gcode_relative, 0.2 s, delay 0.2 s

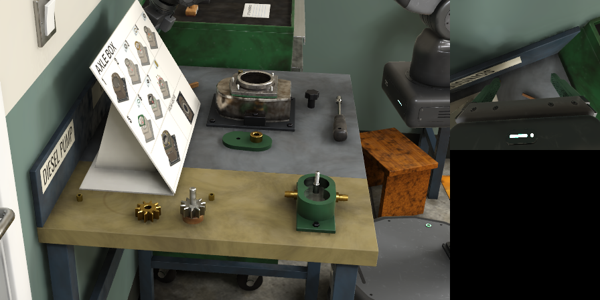R 842 -44 960, 44 -21 -87, -44 -90 0, 110. Base. Camera 775 1700 1608, -8 -87 -48, -100 8 2

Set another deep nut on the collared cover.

G91 G1 X9.8 Y7.7 Z-21.1 A-1.0 B-3.1 C5.2 S110.0
